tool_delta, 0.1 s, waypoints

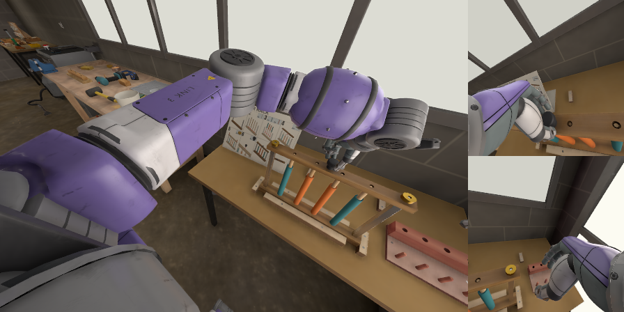R 467 289 126, -7 95 29, 97 0 23, 44, tips 15 17 124, 24 76 125, 6 76 126, -10 40 66. L 307 344 332, 0 100 0, -12 0 -99, 35, tips 15 -22 124, 24 -72 125, 6 -72 125, -10 -40 66. Base. Head 37 44. Camera 666, 0 70 72, 100 0 0

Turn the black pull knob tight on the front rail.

R501500500500500500501t500500500i500500500m500500500r500501499 L499501501500499446499t500500500i500501500m500501500r500500499 B500500500 E498500
